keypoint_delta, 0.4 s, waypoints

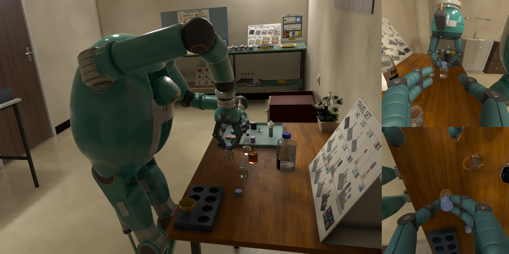R 97 487 1129, 0 100 -2, 92 -1 -39, 13, tips 0 -15 145, 12 15 146, -12 15 146. L 126 467 1236, -27 15 -95, -96 0 28, 48, tips 0 34 145, 12 -32 147, -12 -32 147. Base. Camera 587, -3 34 94, 100 8 0

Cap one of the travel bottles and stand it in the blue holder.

R492484494510499482485500525t500524488i500482492m500480491 L473531433507502497499502501t500499500i500502499m500501500 B499500500
